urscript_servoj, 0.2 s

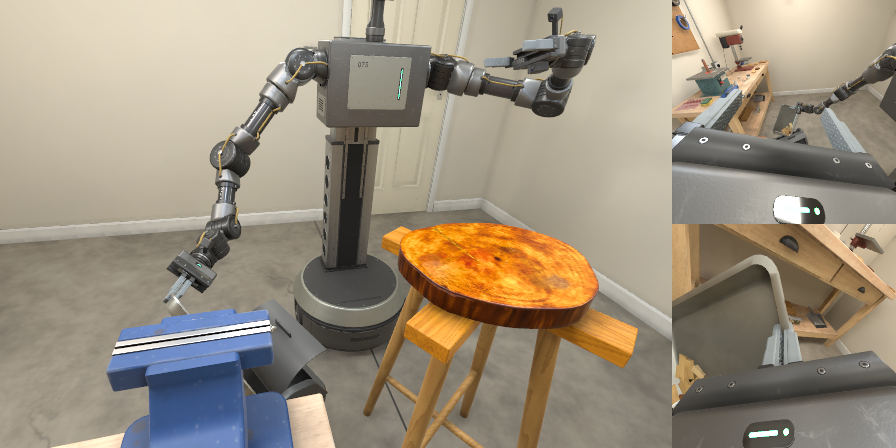R joints 15 43 -46 50 40 -6 -150, 580 -656 699, 88 -44 -15, -25 -73 64, 3. L joints 72 54 -39 108 -42 36 -112, 514 169 1259, 9 -99 -7, -94 -6 -34, 110. Torso joints 701. Camera 1298 -463 1264, -85 25 -47, 25 97 5
servoj([0.2556, 0.7523, -0.7988, 0.8778, 0.6896, -0.1077, -2.6251]) # right
rq_move(249) # right
servoj([1.2594, 0.9409, -0.6733, 1.8925, -0.7394, 0.6202, -1.9504]) # left
rq_move(0) # left
set_torso([0.701])

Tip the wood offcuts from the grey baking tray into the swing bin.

servoj([0.2256, 0.7274, -0.8377, 0.9155, 0.8416, -0.0648, -2.7172]) # right
rq_move(254) # right
servoj([1.2581, 0.9424, -0.6720, 1.8937, -0.7385, 0.6207, -1.9501]) # left
